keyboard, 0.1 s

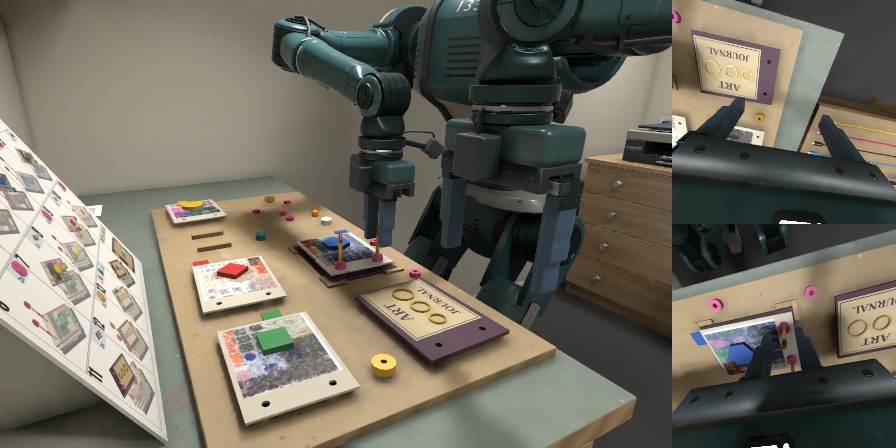R 65 226 607, -1 100 0, 45 0 -89, 30. L 146 153 358, 0 100 0, 45 0 -89, 101. Base. Camera 1097, 0 32 95, 100 1 0

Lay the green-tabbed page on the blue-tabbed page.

R> a2 r21 w4 L> a19 f7 w4 x36
